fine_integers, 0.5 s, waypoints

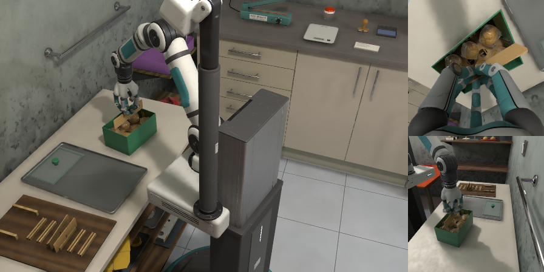R 591 -160 159, 0 1 -100, 100 7 0, 10, tips 0 -13 145, 13 -6 146, 8 11 146, -7 11 146, -12 -5 146. Base. Camera -548 920 1223, 45 -65 -62, -82 -57 0
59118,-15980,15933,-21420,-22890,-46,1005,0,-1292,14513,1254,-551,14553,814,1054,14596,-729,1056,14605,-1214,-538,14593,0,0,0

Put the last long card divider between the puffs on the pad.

59118,-15980,14733,-21390,-23029,4,0,0,-1258,14500,985,-330,14396,575,762,14423,-507,767,14448,-854,-319,14377,44,64,1
